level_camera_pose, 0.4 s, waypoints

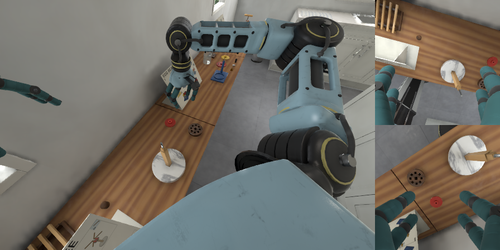R -19 352 381, 0 100 -1, -82 -1 -57, 60, tips 19 -38 131, 19 38 131, -19 38 131, -19 -38 131. L -346 209 158, 0 100 0, 19 0 98, 112, tips 19 66 131, 19 -66 131, -19 -66 131, -19 66 131. Base. Camera 743, 0 81 58, 100 0 0
R495588345500600499418499443060t500500500i500500500m500500500r500500500 L413552289500600500519500598112t500500500i500500500m500500500r500500500 B500500500

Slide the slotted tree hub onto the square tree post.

R494588345500600499418500443059i500501500r500501499 L412552289500600500519500598112 B486474476
